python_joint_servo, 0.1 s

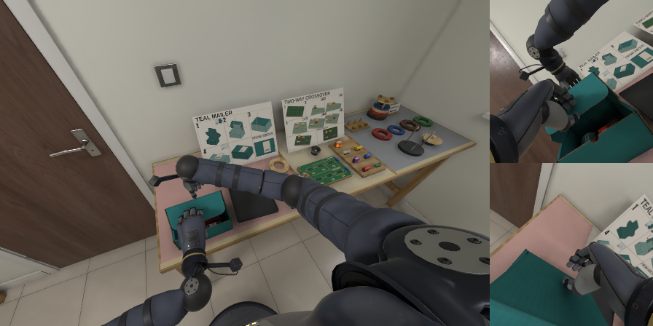R joints 51 12 -64 82 27 -83 59, 575 -8 143, -17 1 -99, 99 -1 -17, 22, tips 16 29 124, 21 67 125, 4 67 125, -12 67 122, -28 69 109. L joints 24 26 -84 115 -54 -76 86, 440 -6 170, 69 -11 -72, -71 11 -70, 14, tips 16 -33 124, 21 -62 125, 4 -60 124, -12 -63 122, -28 -64 109. Torso joints 825. Base. Camera 123 -32 737, 63 -27 -72, -40 -92 0
right.servo_j([0.887, 0.217, -1.122, 1.433, 0.465, -1.445, 1.028])
right.gripper.move(0.022)
right.move_thumb(0.016, 0.029, 0.124)
right.move_index(0.021, 0.067, 0.125)
right.move_middle(0.004, 0.067, 0.125)
right.move_ring(-0.012, 0.067, 0.122)
right.move_little(-0.028, 0.069, 0.109)
left.servo_j([0.427, 0.448, -1.473, 2.002, -0.942, -1.334, 1.509])
left.gripper.move(0.014)
left.move_thumb(0.016, -0.033, 0.124)
left.move_index(0.021, -0.062, 0.125)
left.move_middle(0.004, -0.060, 0.124)
left.move_ring(-0.012, -0.063, 0.122)
left.move_little(-0.028, -0.064, 0.109)
torso.move(0.825)
base.move(0.000, 0.000, 0.000)

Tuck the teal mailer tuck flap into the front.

right.servo_j([0.881, 0.219, -1.125, 1.443, 0.463, -1.448, 1.033])
right.gripper.move(0.032)
right.move_thumb(0.015, 0.019, 0.126)
right.move_middle(0.004, 0.066, 0.125)
left.servo_j([0.411, 0.440, -1.497, 1.902, -1.085, -1.305, 1.623])
left.gripper.move(0.016)
left.move_thumb(0.016, -0.032, 0.124)
left.move_middle(0.004, -0.063, 0.125)
left.move_little(-0.028, -0.065, 0.109)
